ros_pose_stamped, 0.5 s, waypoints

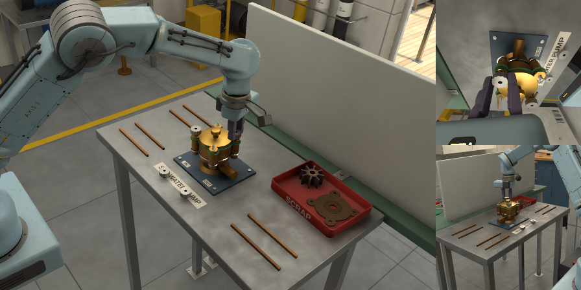R 605 -196 118, 0 0 -100, -96 -29 0, 25. Base. Camera 31 -811 717, 52 60 -60, 78 -63 4
pose: {position: {x: 0.6050, y: -0.1964, z: 0.1180}, orientation: {x: 0.803, y: -0.596, z: 0.001, w: 0.001}}
gripper: {position: 0.0250}
base: {forward: 0.0000, left: 0.0000, turn_left: 0.000}

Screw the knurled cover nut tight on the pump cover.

pose: {position: {x: 0.6059, y: -0.1920, z: 0.1180}, orientation: {x: 0.670, y: -0.743, z: 0.001, w: 0.001}}
gripper: {position: 0.0152}
base: {forward: 0.0001, left: 0.0000, turn_left: 0.000}
